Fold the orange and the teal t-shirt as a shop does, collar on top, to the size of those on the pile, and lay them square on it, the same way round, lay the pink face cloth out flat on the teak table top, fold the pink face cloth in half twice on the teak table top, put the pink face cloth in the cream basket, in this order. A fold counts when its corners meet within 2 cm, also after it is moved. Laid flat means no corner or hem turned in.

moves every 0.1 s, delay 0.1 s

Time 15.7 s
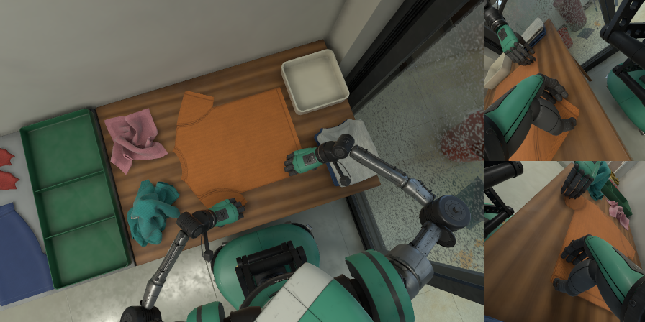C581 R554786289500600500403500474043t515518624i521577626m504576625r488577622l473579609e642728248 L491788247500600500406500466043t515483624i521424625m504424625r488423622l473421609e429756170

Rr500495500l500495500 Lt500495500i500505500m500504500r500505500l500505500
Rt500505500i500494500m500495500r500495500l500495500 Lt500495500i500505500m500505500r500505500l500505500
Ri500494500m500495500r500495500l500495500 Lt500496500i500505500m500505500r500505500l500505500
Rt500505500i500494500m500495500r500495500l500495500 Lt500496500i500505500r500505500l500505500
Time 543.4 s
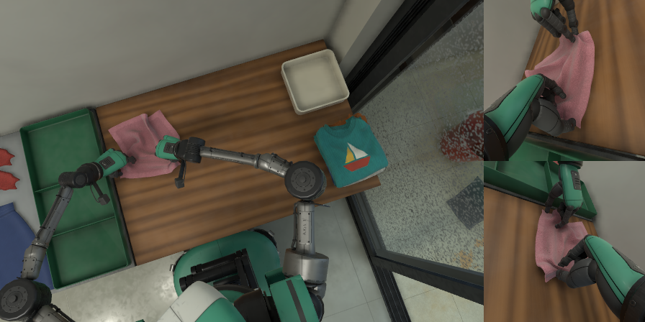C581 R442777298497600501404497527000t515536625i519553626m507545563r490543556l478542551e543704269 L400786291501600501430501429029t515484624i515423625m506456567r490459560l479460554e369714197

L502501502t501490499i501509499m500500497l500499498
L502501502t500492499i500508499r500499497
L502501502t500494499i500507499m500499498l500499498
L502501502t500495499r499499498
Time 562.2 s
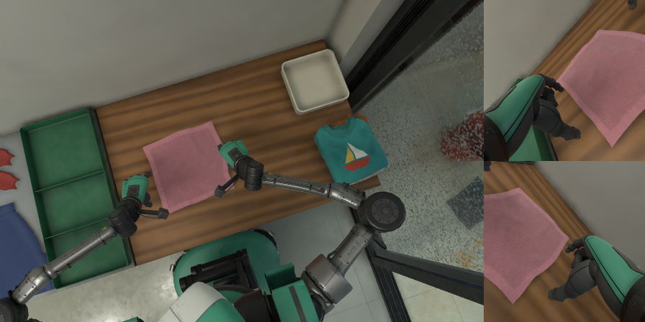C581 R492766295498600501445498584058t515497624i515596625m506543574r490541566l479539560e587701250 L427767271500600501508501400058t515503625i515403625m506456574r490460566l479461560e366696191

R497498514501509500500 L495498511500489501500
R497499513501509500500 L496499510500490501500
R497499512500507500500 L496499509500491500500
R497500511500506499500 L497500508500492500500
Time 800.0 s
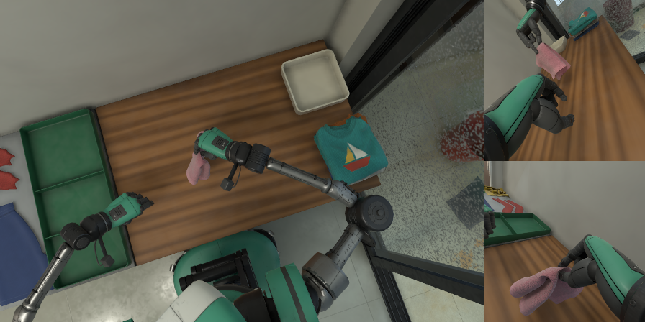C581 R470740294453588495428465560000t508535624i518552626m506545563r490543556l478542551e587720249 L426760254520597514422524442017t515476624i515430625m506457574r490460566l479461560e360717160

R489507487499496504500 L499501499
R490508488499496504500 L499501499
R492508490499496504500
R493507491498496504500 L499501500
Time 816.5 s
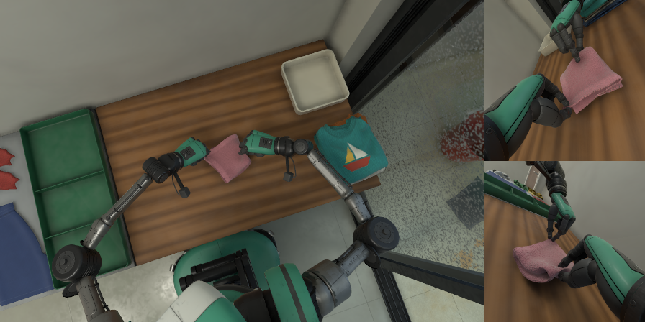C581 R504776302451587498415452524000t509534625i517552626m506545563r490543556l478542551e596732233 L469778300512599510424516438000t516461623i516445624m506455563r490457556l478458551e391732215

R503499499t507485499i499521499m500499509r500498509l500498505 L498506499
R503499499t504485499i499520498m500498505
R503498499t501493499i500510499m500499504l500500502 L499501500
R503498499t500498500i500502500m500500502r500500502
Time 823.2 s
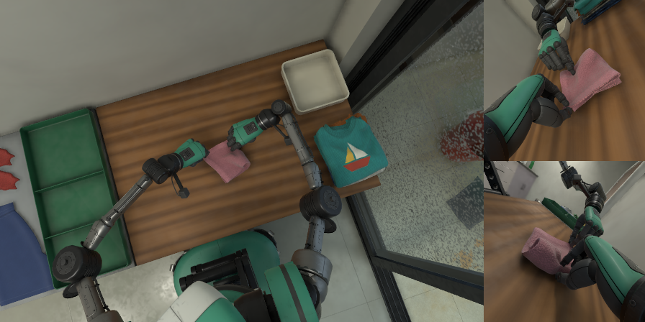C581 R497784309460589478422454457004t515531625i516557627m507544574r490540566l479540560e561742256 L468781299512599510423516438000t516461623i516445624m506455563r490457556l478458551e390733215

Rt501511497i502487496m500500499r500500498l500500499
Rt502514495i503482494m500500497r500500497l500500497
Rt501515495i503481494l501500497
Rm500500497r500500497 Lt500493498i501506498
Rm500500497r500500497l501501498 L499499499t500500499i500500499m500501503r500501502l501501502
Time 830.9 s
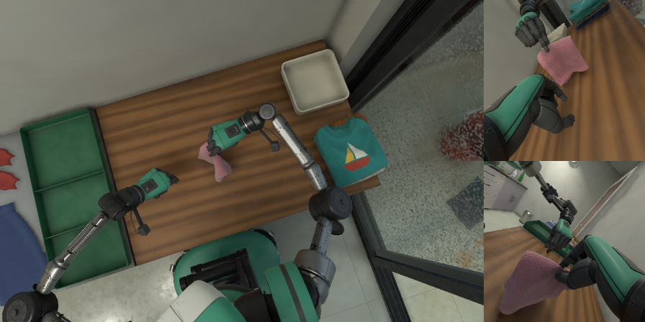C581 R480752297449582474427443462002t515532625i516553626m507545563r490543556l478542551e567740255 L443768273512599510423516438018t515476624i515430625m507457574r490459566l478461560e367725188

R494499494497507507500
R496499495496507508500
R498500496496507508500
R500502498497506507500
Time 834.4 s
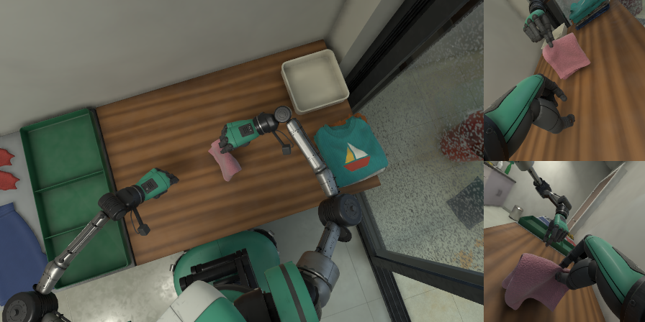C581 R489754300448583480423444469002t515531625i517551625m507545563r490543556l478542551e574740251 L443768273512599510423516438018t515476624i515430625m507457574r490459566l478461560e367725188

R500479501508501486500i502489496
R501478502509501484500t501517496
R501479503510502483500e499477510
R501481502510501483500i501489496e498477510
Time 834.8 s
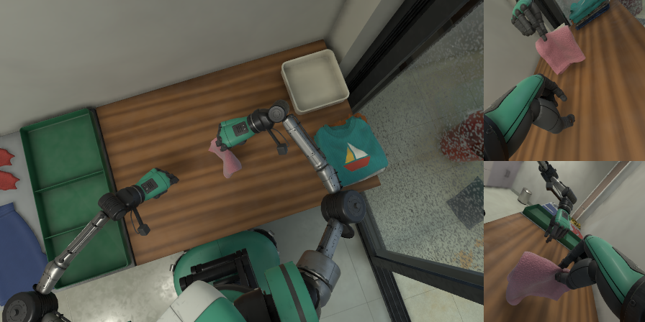C581 R489746300464593489414463466002t515530626i518550625m507545563r490543556l478542551e575733254 L443768273512599510423516438018t515476624i515430625m507457574r490459566l478461560e367725188

R502484501510502483500t501518496
R502486501510502483500
R502488501509503484500i502489496
R502490500509503484500t502519495i502488496
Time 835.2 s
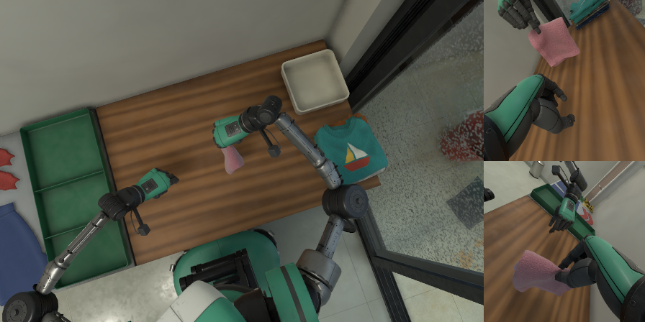C581 R490740302487599503407489466002t514531626i517550625m507545563r490543556l478542551e573725258 L443768273512599510423516438018t515476624i515430625m507457574r490459566l478461560e367725188

R502492500508503485500
R501492500508502486500
R501494500507502487500
R502495500506502489500
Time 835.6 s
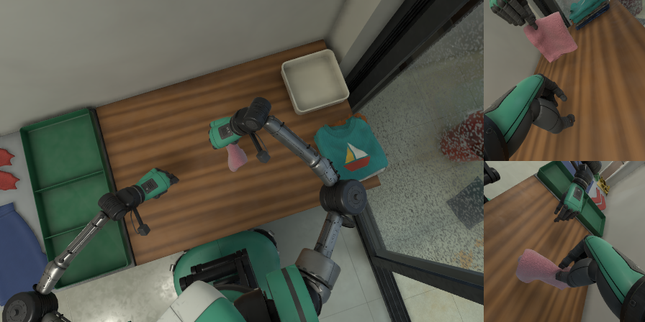C581 R492737302509599514406513469001t514532626i517551626m507545563r490543556l478542551e570720261 L443768273512599510423516438018t515476624i515430625m507457574r490459566l478461560e367725188

R502497500505502490500
R502498500505502492500
R501498500503501495500
R501499500501500498500
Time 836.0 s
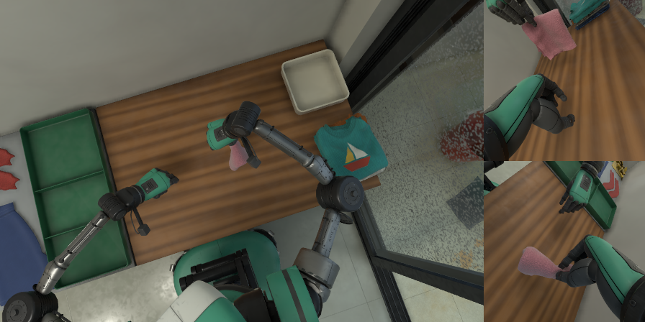C581 R493735303523595522408528474001t514532626i517551625m507545563r490543556l478542551e568717262 L443768273512599510423516438018t515476624i515430625m507457574r490459566l478461560e367725188

hold
hold
hold
hold
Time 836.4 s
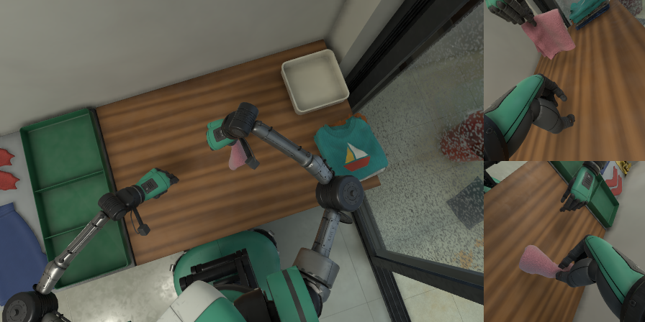C581 R493735303525594522408530474001t514532626i517551625m507545563r490543556l478542551e567717262 L443768273512599510423516438018t515476624i515430625m507457574r490459566l478461560e367725188

R500500499
hold
R499500499
R499500499
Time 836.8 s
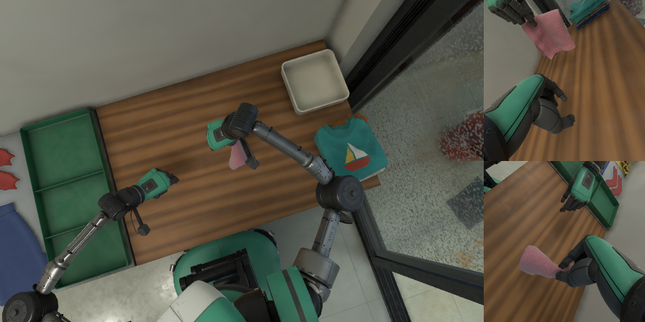C581 R493735303525594522408530474001t514532626i517551625m507545563r490543556l478542551e568717262 L443768273512599510423516438018t515476624i515430625m507457574r490459566l478461560e367725188

hold
hold
hold
hold
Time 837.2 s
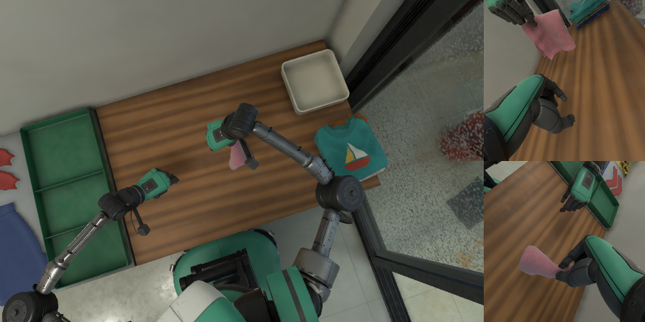C581 R493736302525594522408530474001t514532626i517551625m507545563r490543556l478542551e567717262 L443768273512599510423516438018t515476624i515430625m507457574r490459566l478461560e367725188

hold
hold
hold
hold
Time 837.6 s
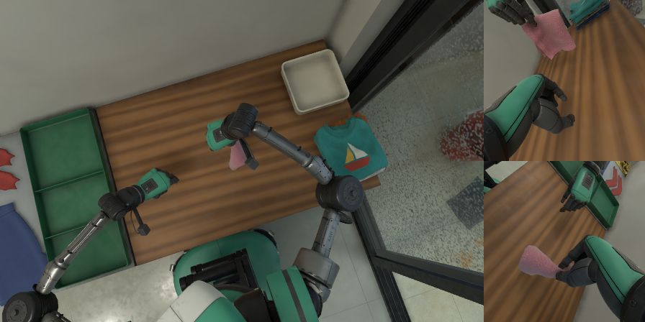C581 R493736302524594522408530474001t514532626i517551625m507545563r490543556l478542551e567717262 L443768273512599510423516438018t515476624i515430625m507457574r490459566l478461560e367725188

hold
hold
hold
hold
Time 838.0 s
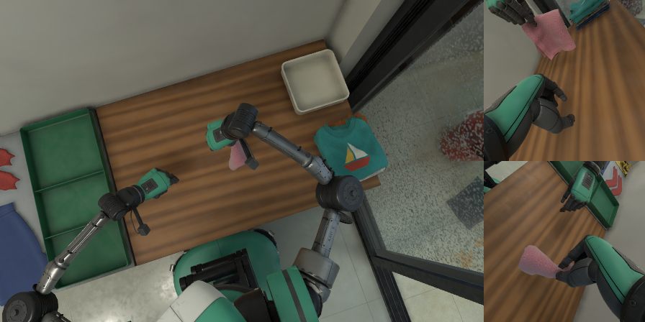C581 R493736302524594522408530474001t514532626i517551625m507545563r490543556l478542551e567717262 L443768273512599510423516438018t515476624i515430625m507457574r490459566l478461560e367725188

B499500500
B492502500
B479505500
B463509500
B449511500
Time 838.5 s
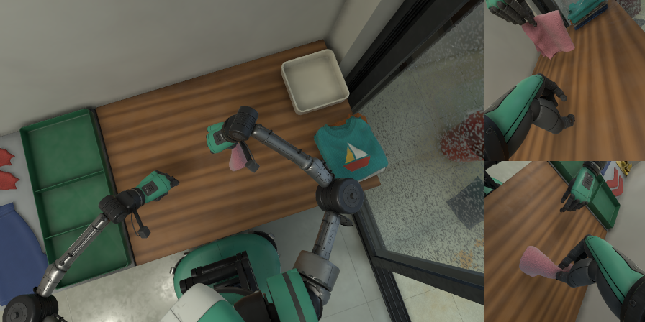C581 R493737299525595522408530474001t514532626i517551626m507545563r490543556l478542551e568717259 L444769269512599509423515437018t515476624i515430625m507457574r490459566l478461560e367725184

B441513500
B439513499
R501500500 B444513499
B452511499
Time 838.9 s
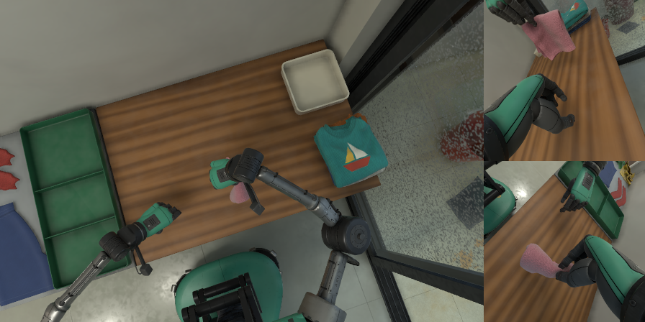C581 R496735273524594523408530474001t514532626i517551625m507545563r490543556l478542551e570717237 L446768244512599511423516438018t515476624i515430625m507457574r490459566l478461560e369725162

B464508500
B479505500
hold
hold
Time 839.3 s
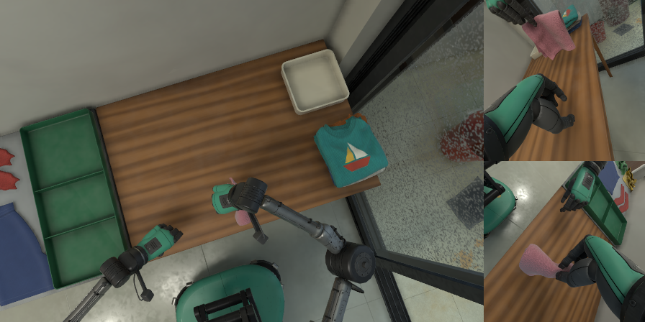C581 R498735259524594523408530474001t513532626i517551625m507545563r490543556l478542551e572717220 L448768230512599511423516438018t515476624i515430625m507457574r490459566l478461560e371725146

hold
hold
hold
hold
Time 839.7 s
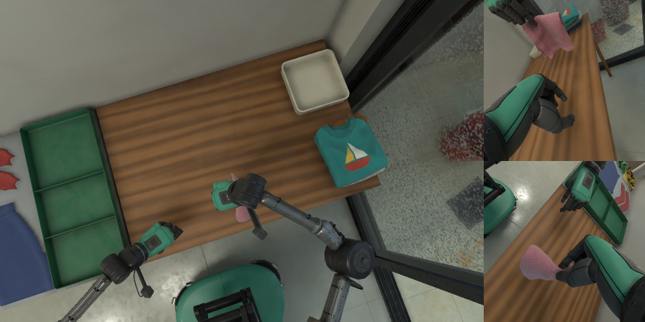C581 R498736261525594522408530474001t513532626i517551625m507545563r490543556l478542551e572717221 L447769232512599510423516438018t515476624i515430625m507457574r490459566l478461560e371725146

hold
hold
L500500500
hold
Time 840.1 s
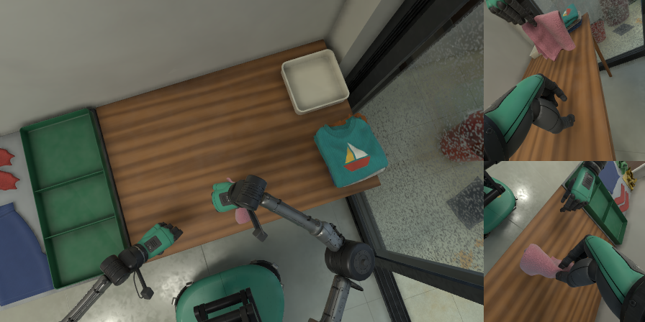C581 R498736261525594522408530474001t513532626i517551625m507545563r490543556l478542551e572717220 L447768232512599510423516438018t515476624i515430625m507457574r490459566l478461560e371725146

hold
R500499499 L500500500
R498500496500503500500 L499500501
R497500493499506500500 L497499502500501500500
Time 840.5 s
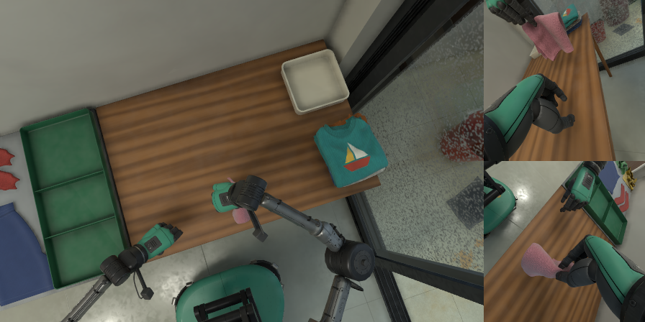C581 R498736261525594522408530474001t513532626i517551625m507545563r490543556l478542551e572717220 L448768231512599510423516438018t515476624i515430625m507457574r490459566l478461560e371725146

R495500490499509500500 L496498502
R495499488499510500500 L496498503500501500500
R494500487499511500500 L496499503500502500500
R494500487499512500500 L495499503
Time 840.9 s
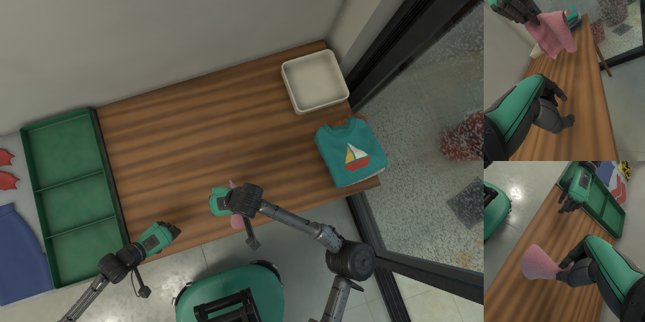C581 R496736256527595518406530485001t513532626i517551625m507545563r490543556l478542551e572717220 L446768233512599510422516439018t515476624i515430625m507457574r490459566l478461560e371725146

R494500486499513500500 L495499503500502500500
R493500485498513499500 L495498504
R493501484498514499500 L494498504500502500500
R493501484498515500500 L493498504500502500500
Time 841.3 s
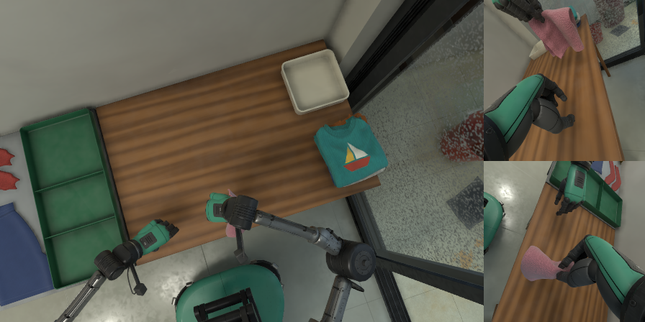C581 R493736250530595510405530502000t512533626i517551625m507545563r490543556l478542551e573717220 L444768234513599510421516441018t515476624i515430625m507457574r490459566l478461560e371725147

R493501483498517500500 L493498504500502500500
R493501484498517500500 L494498505500502500500
R493502483498518500500 L493498505500502500500
R494503483498518500500 L493498505500503500500
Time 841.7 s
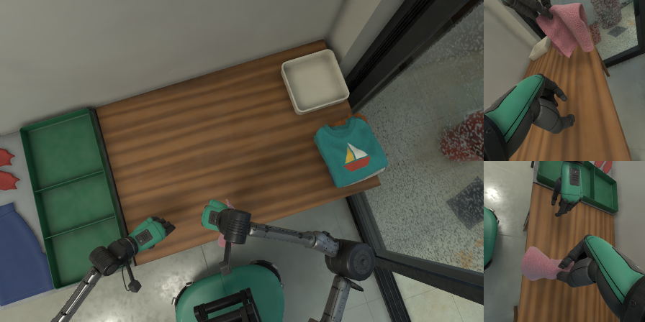C581 R490737243531595501407530523000t512533626i517551625m507545563r490543556l478542551e572718220 L441767236513599509419516443018t515476624i515430625m507457574r490459566l478461560e371725147

R494503483498519499500 L492498505
R494503484498519499500 L492498505500503500500
R494504485498519500500e498498501 L491498505
R495504485498519500500 L492498505500503500500
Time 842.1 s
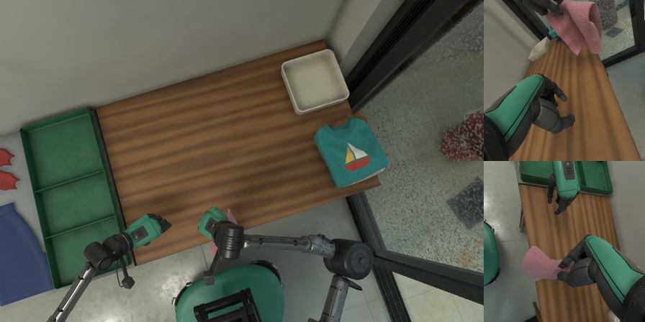C581 R488738236530595490417532545000t511533626i517551625m507545563r490543556l478542551e571718221 L438766238513599508417516446018t515476624i515430625m507457574r490459566l478461560e372725148

R497504485498520500500 L492498506
R497505485498520500500 L492498506500503500500
R498506487497520499500 L492498506500503500500
R498506488497520499500 L492497505500503500500
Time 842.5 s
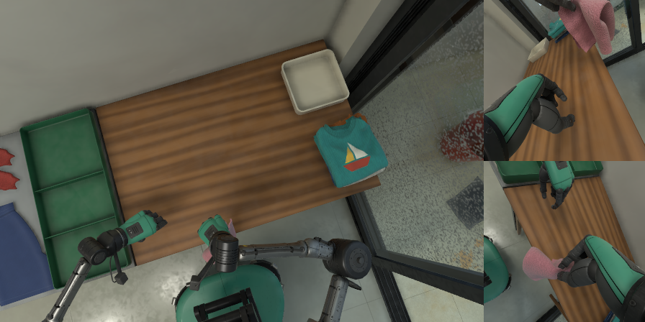C581 R486740230526594479432533565000t510534626i517551625m507545563r490543556l478542551e570718221 L435765240514599508415516449018t515476624i515430625m507457574r490459566l478461560e372725150

R499506488498520500500e499496501 L492498505500502500500
R499506488498519500500e502490501 L492498505501502500500
R501506490498519500500e502491500 L492498505501502500500
R501506491498518499500e502493501 L492497505500503500500
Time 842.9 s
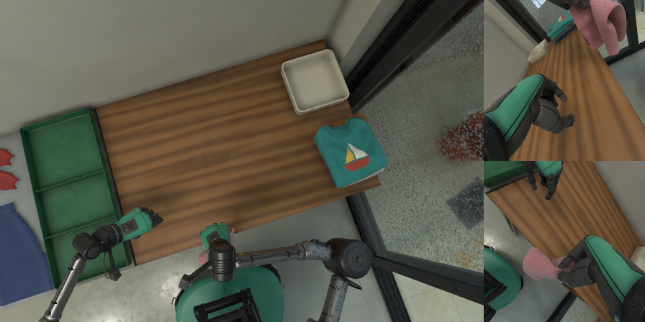C581 R486743225519593469452536580000t510534626i517551625m507545563r490543556l478542551e570717221 L431765242514599508414516452018t515476624i515430625m507457574r490459566l478461560e373726151

R502508492498516499500e502492500 L493498505
R501511492498514499500e502496500 L493499505500502501500
R501513493498513500500 L493498505500502500500
R501515493498512500500t506515496 L494498504500502500500
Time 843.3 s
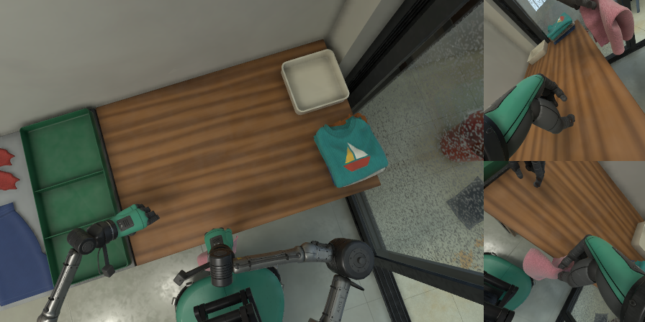C581 R486747222512592463471539587000t510534625i517551625m507545563r490543556l478542551e571714221 L428764244514599507412516455018t515476624i515430625m507457574r490459566l478461560e374725153

R502516494498512500500 L494499504500502500500
R502516494498511499500 L494498504500502500500
R502516495499510499500 L494499504500502500500
R501516496499510499500 L495498503
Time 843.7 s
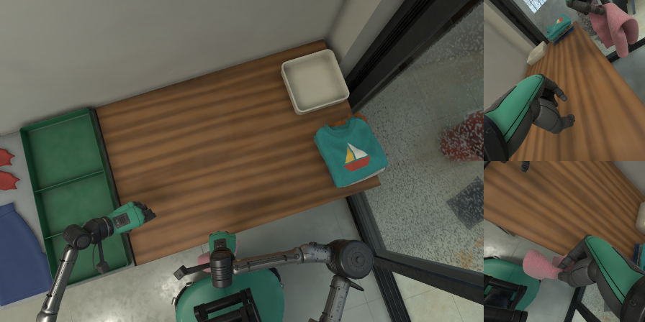C581 R486754219507591459485541590000t510534625i517551625m507545563r490543556l478542551e571717221 L426764246515599507411516458018t515476624i515430625m507457574r490459566l478461560e375725155

R501515496499509500500 L495499503500502501500
R501513497499508500500 L496498503
R502512497499507500500 L497499503500501500500
R502510498499506500500 L497499502
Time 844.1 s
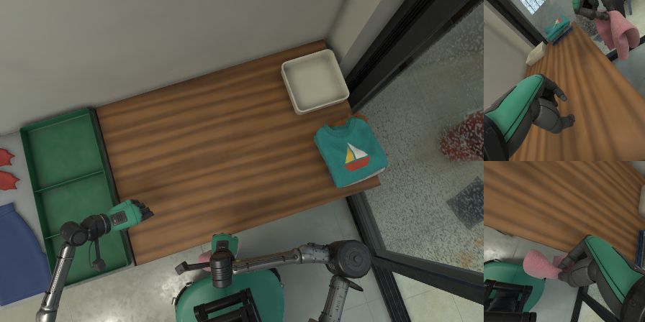C581 R487760218502590457496543590000t509534625i517550625m507545563r490543556l478542551e571720220 L424763247514599506410515460018t515476624i515430625m507457574r490459566l478461560e376725156

R501506498499504500500 L498499501500501500500
hold
R500500500
hold
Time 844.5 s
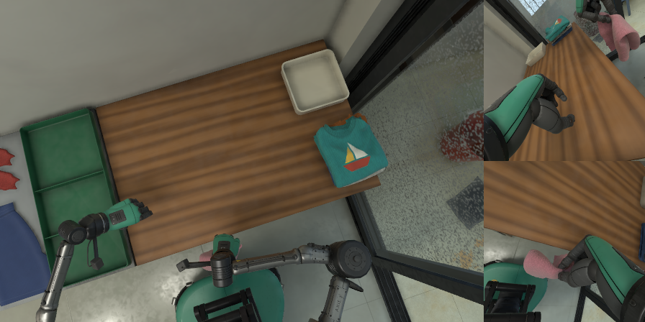C581 R487762217500590456501544590000t509534625i517550625m507545563r490543556l478542551e572721220 L424763248514599506409516461018t515476624i515430625m507457574r490459566l478461560e376725157

hold
hold
hold
hold
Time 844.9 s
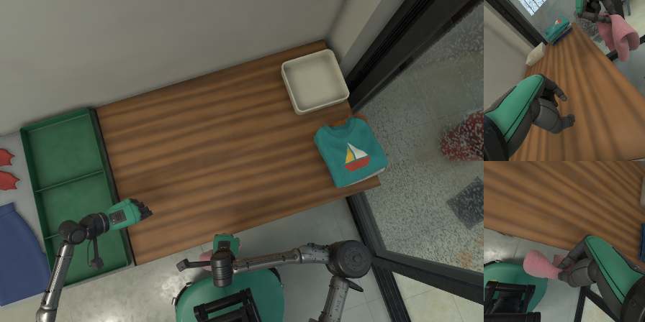C581 R487762217500590456501544590000t509534625i517550625m507545563r490543556l478542551e572721220 L424763248514599506409516461018t515476624i515430625m507457574r490459566l478461560e376725157

R501499500
hold
hold
hold
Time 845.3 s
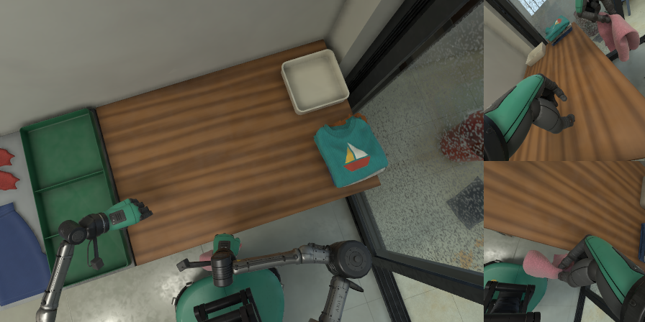C581 R487762217500590456501544590000t509534625i517550625m507545563r490543556l478542551e572721220 L424763248514599506409516461018t515476624i515430625m507457574r490459566l478461560e376725157

hold
hold
hold
hold
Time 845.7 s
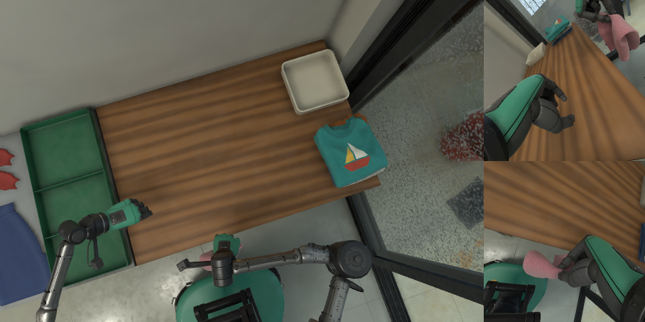C581 R487762217500590456501544590000t509534625i517550625m507545563r490543556l478542551e572721220 L424763248514599506409516461018t515476624i515430625m507457574r490459566l478461560e376725157

hold
hold
hold
hold
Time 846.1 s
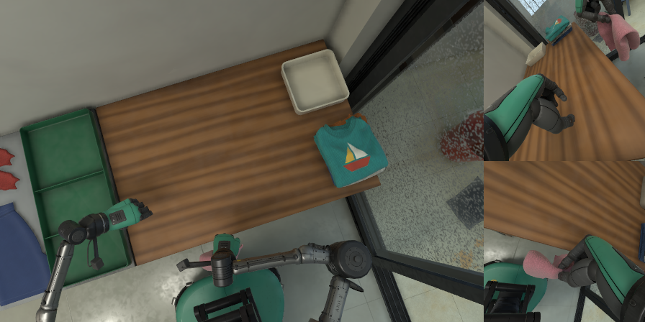C581 R487762217500590456501544590000t509534625i517550625m507545563r490543556l478542551e572721220 L424763248514599506409516461018t515476624i515430625m507457574r490459566l478461560e376725157

hold
hold
hold
hold
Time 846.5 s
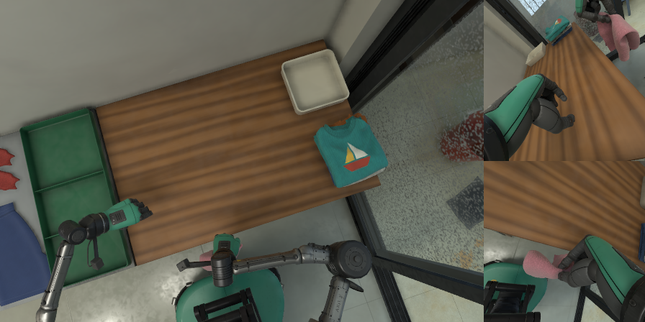C581 R487762217500590456501544590000t509534625i517550625m507545563r490543556l478542551e572721220 L424763248514599506409516461018t515476624i515430625m507457574r490459566l478461560e376725157

hold
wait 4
R499501503500501500500
R499503507500502500500
R499504510500503500500
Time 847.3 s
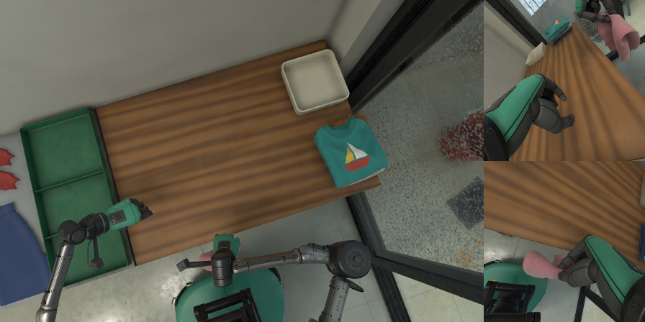C581 R487762218500590456501544590000t509534625i517550625m507545563r490543556l478542551e572721220 L424763248514599506409516461018t515476624i515430625m507457574r490459566l478461560e376725157

R499505512500503500500
R498505513500503500500
R498505515500504500500
R498506516501504500500
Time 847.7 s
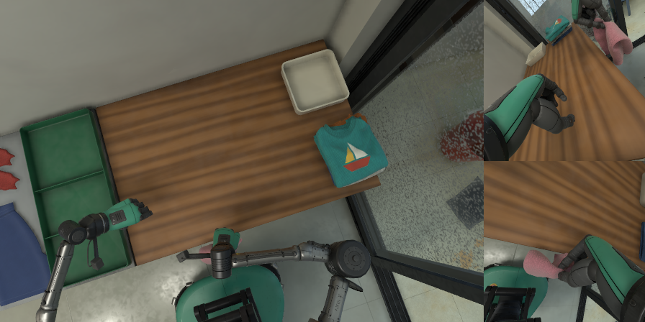C581 R486764222498590456505544590000t509534625i517550625m507545563r490543556l478542551e571722220 L424763248514599506409516461018t515476624i515430625m507457574r490459566l478461560e376725157

R498507518501504500500
R497507519500505500500e496499502
R497507520500505500500e495498503
R497507522500505500500
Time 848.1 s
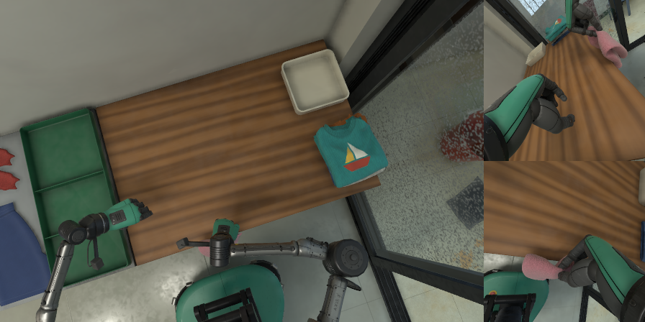C581 R485767230495590456510544589000t509534625i517550625m507545563r490543556l478542551e570722220 L424763248514599506409516461018t515476624i515430625m507457574r490459566l478461560e376725157

R497507523501505500500
R497506524502505500500
R496506524502503500500
R496506525503502499500
